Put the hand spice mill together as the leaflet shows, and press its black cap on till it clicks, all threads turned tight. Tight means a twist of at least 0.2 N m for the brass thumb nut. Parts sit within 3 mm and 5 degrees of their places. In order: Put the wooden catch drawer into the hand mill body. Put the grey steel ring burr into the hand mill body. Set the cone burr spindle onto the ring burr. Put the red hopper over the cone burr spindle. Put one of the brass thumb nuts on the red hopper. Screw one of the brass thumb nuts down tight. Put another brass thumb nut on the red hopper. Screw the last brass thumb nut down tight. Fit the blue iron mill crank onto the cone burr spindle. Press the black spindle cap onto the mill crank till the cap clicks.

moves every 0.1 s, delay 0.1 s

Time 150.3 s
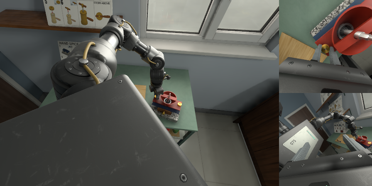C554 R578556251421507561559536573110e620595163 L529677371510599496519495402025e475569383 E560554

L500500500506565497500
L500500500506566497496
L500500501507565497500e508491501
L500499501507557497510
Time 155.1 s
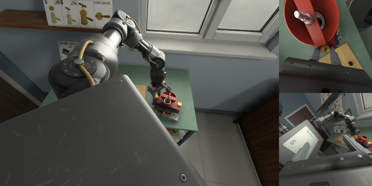C554 R578556251421507561559536573110e620595163 L528677371509600496424504435030e479565383 E560554

L500500500497438504500
L499500500498442504500
L499500500498451504500
L500500499499463503500
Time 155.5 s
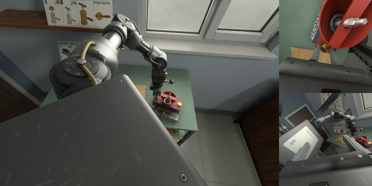C554 R578556251421507561559536573110e620595163 L528677371505600498495499400030e479568383 E560554

L500500499500479502500
hold
hold
hold
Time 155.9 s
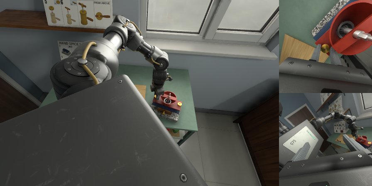C554 R578556251421507561559536573110e620595163 L529677371503600499521498402030e479569382 E560554

L500500500500500500484
hold
hold
hold
L500500500500503500500
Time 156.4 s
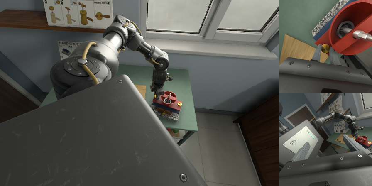C554 R578556251421507561559536573110e620595163 L529677371503600499521498402026e480569382 E560554

L500500500500508500500
L500500500500512500500
L500500500500514499500
L500500500501514499500
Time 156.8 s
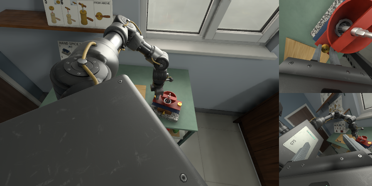C554 R578556251421507561559536573110e620595163 L529677371503600499510498401026e480569382 E560554

L500500500501514499500e501495501
L500500500501514500500
L500500500500514500500
L500500500500514500500
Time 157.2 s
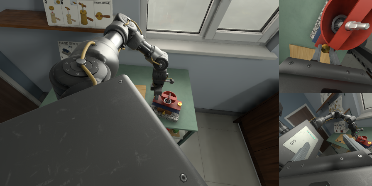C554 R578556251421507561559536573110e620595163 L529677371504600499491499400026e480567382 E560554

L500500501501514500500
L500500501501514500500
L500500501501514500500
L500500501501514500500
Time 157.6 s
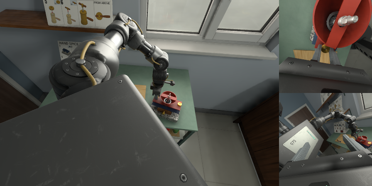C554 R578556251421507561559536573110e620595164 L529677371503600499473500404025e481567383 E560554

L500500501501514500500
L500500501500514499500
L500500501500513499500
L500500501501513500500
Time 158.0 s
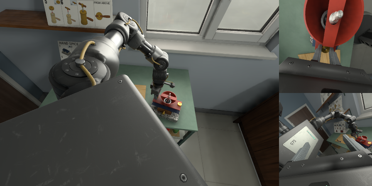C554 R578556251421507561559536573110e620595164 L528677371504600498455500411024e481566383 E560554

L500500501501514500500
L500500501501514500500
L500500501501514499500
L500500501501511499500
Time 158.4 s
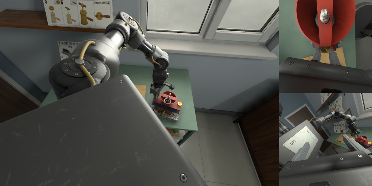C554 R578556251421507561559536573110e620595164 L528677371503600498440500420024e482566383 E560554

hold
L500500501501503500500
hold
hold
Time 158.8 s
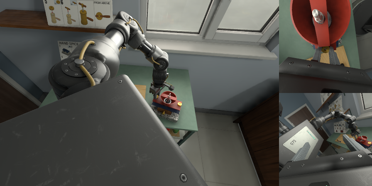C554 R578556251421507561559536573110e620595164 L529677371503600498433501425024e482566383 E560554

L500500501501524495507
L500500501501540492510e489494502
L500500501500515494506
L499500500498475500500
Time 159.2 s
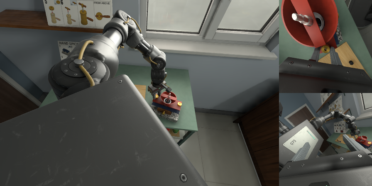C554 R578556251421507561559536573110e620595164 L528677371508600496414505449034e480565383 E560554

L500500500497450503500
L501500499497446504500
L500500500497445504500
L500500500498444504500e503504499
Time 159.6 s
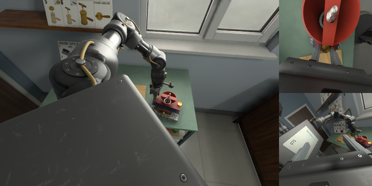C554 R578556251421507561559536573110e620595163 L529677371507600497459500409030e478567383 E560554

L500499500499451503500
L500500500499463503500
L499500500500479502500
L500500500500491501500
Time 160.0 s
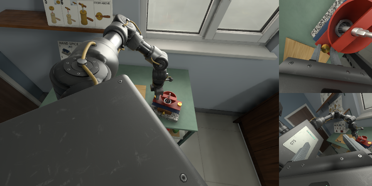C554 R578556251421507561559536573110e620595163 L529677371504600499517498402030e479568382 E560554

hold
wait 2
L499500500500500500484
hold
hold
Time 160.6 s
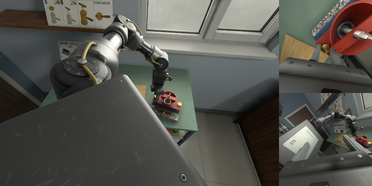C554 R578556251421507561559536573110e620595163 L529677371504600499521498402030e480569382 E560554

hold
L500500500500503500500
L500500500500508500500
L500500500501513500500
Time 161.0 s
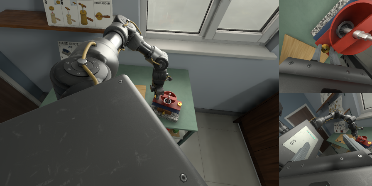C554 R578556251421507561559536573110e620595164 L528677371504600499520498402026e479569382 E560554

L500500500501514500500
L500500500500512500500
L499500500500509500500
L499500500500506500500
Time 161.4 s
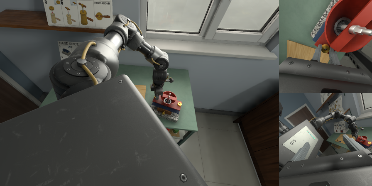C554 R578556251421507561559536573110e620595163 L529677371503600499504499400025e480568382 E560554

L499500500500505500500
L500500500500504500500
L500500500500504500500
L500500500500506500500
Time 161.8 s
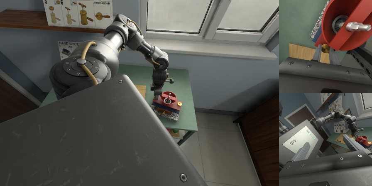C554 R578556251421507561559536573110e620595163 L528677371503600499496499400024e480568382 E560554

L500500500500510499500
L500500500500513499500
L500500500500514500500
L500500500500513500500
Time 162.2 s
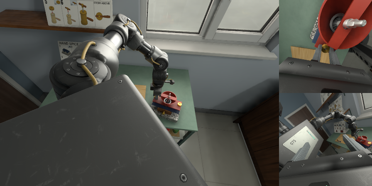C554 R578556251421507561559536573110e620595163 L528677371504600499485500401024e480568382 E560554

L500500500500496500500
hold
hold
hold
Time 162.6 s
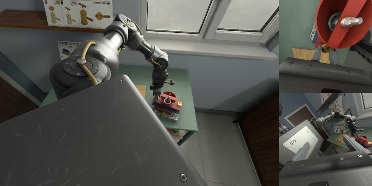C554 R578556251421507561559536573110e620595163 L528677371504600499483500402024e480568382 E560554

hold
L500500500500499500511
hold
hold
hold
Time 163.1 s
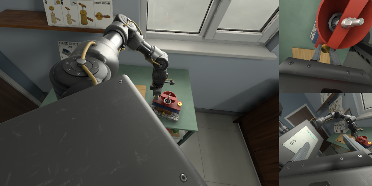C554 R578556251421507561559536573110e620595163 L528677371504600499483500401034e480568382 E560554

hold
hold
L500496500
L499490500
L499479500
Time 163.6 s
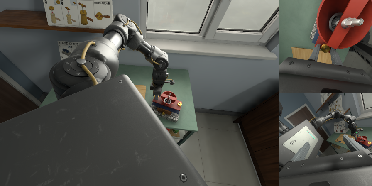C554 R578556251421507561559536573110e620595163 L528676371504600499484500401035e480568382 E560554

L498472500
L493469500502501499500
L484472500505502498500
L469484500511505497500
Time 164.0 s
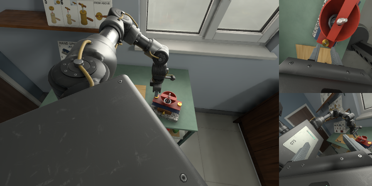C554 R578556251421507561559536573110e620595163 L526666371505600501483502401035e476563384 E560554

L456497500516507496503
L445506499517510497500
L442511498515511499505
L439513497511511503500
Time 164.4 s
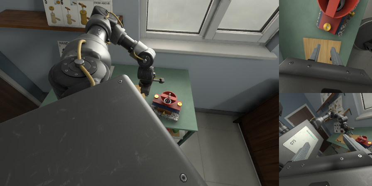C554 R578556251421507560559536573110e620595163 L509664370510598520473522406040e460561383 E560554

L439515496507510506500
L439517495504510508500
L439519494501511509500
L439521494499511509500
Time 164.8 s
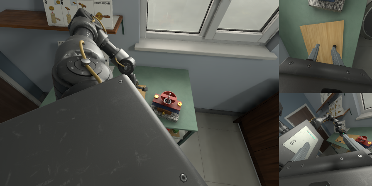C554 R578556251421507561559536573110e620595163 L486671369505596527458527413040e443562379 E560554

L438522494497511509500
L438524492493511507500
L440525491487511505500
L443525491483510502500
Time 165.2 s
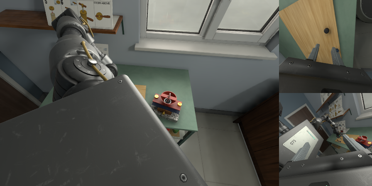C554 R578556251421507561559536573110e620595163 L462680366498598521443516419040e431560375 E560554

L451524492483508499500
L465520494488505498500
L479517496492503499500
L492512498
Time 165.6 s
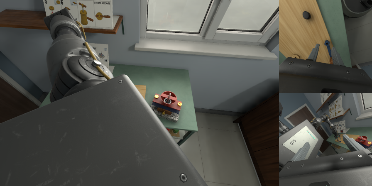C554 R578556251421507561559536573110e620595163 L445689363500600502436501423040e426559372 E560554

L498508498
hold
hold
L499500500
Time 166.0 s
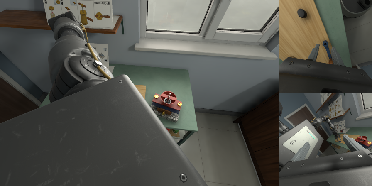C554 R578556251421507561559536573110e620595163 L443691362500600500435500424040e428561373 E560554

hold
hold
hold
L500504500
L499508500500500499500
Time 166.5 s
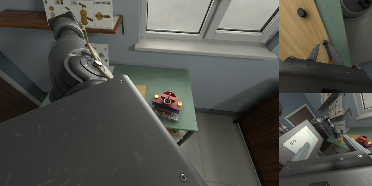C554 R578556251421507561559536573110e620595163 L443691362500600500435500424040e428561373 E560554

L499515501
L499520501e509518501
L500522501500499500500
L499520500
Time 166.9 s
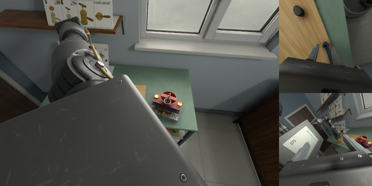C554 R578556251421507561559536573110e620595163 L443698363500600500435500424040e431566374 E560554

L500513500
L499508499
hold
hold
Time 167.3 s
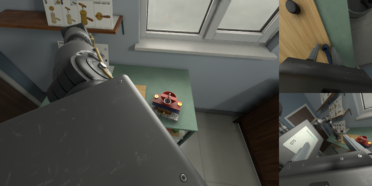C554 R578556251421507561559536573110e620595163 L442703363500600500436500423040e434571374 E560554

hold
L500500501500500500470
hold
hold
hold
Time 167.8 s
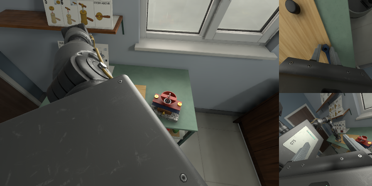C554 R578556251421507561559536573110e620595163 L442703363500600499436500423023e434572374 E560554

hold
hold
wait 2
L500495499
L502490500501499500500
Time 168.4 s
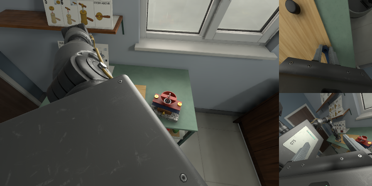C554 R578556251421507561559536573110e620595163 L442703363500600500436500423021e434572374 E560554

L508483501503495501500
L516478501505490501500
L524474502508483501500
L530475502511478500500
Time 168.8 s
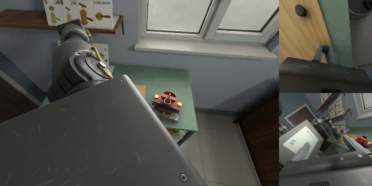C554 R578556251421507561559536573110e620595163 L445697363500600503441502419021e432567374 E560554

L533477503513475498500
L533478503513474497500
L532479503512474495500
L533479503512473493500
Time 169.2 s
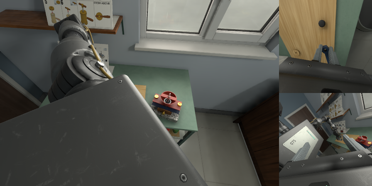C554 R578556251421507561559536573110e620595163 L457688364498598518469517406021e431565374 E560554

L533480502510473491500
L534480502508473489500
L535480502505473487500
L535480501502473487500
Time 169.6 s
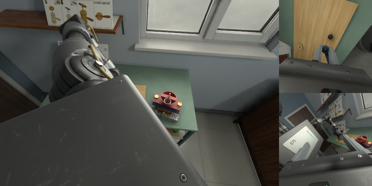C554 R578556251421507561559536573110e620595163 L470680365500595531507531405021e435566376 E560554

L534481500499473487500
L535480500498473486500e519499506
L534481500498473486500
L535482500497473487500
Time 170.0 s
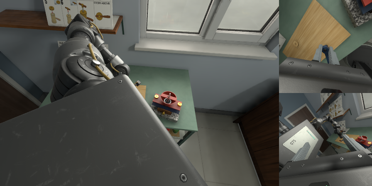C554 R578556251421507561559536573110e620595163 L484672366506594533546527415021e440566378 E560554

L535483500496472487500
L535483500496472487500
L535483499495472487500
L535483499495473488500
